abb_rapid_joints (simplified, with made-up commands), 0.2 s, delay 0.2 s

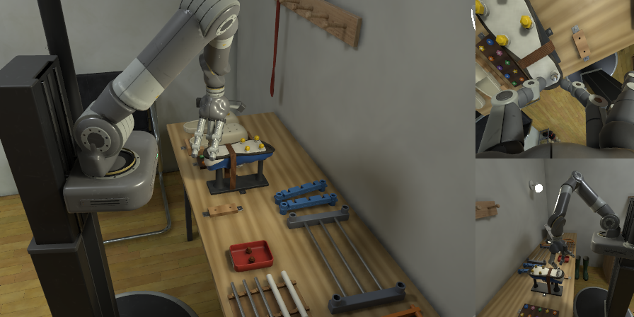R joints 8 40 67 126 -67 58 -173, 342 315 223, 0 0 -100, -35 -94 0, 26, tips 0 -29 175, 30 124 157, 0 20 177, -30 125 157. Torso joints 825. Base. Camera 305 -910 937, 8 84 -54, 100 -8 2
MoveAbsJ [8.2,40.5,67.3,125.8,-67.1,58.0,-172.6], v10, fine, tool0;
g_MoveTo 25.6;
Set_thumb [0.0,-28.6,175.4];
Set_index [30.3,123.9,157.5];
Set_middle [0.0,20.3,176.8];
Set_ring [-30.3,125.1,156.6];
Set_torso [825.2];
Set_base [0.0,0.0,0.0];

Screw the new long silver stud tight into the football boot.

MoveAbsJ [8.0,40.6,67.0,125.8,-67.2,57.8,-172.3], v10, fine, tool0;
g_MoveTo 26.0;
Set_thumb [0.0,-26.3,175.6];
Set_index [30.3,124.5,156.6];
Set_middle [0.0,24.4,178.0];
Set_ring [-30.3,125.2,156.7];
Set_base [-0.1,0.0,0.0];
